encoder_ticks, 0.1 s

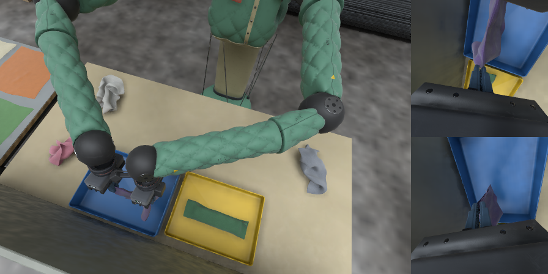R joints 94 36 -100 82 78 -69 -42, 988 -211 206, 34 -1 -94, -94 -1 -34, 5. L joints 84 13 -84 71 66 -81 -30, 984 -78 206, 33 0 -94, -94 -1 -33, 2. Torso joints 718. Base. Camera 988 84 847, -39 -9 -92, -31 95 4
3113,2460,915,2980,2937,1258,1575,5,3006,2196,1088,2859,2802,1124,1702,2,718,0,0,2048

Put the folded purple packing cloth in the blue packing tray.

3100,2439,914,2929,2930,1285,1564,7,3006,2170,1076,2791,2795,1160,1659,0,719,0,0,2048
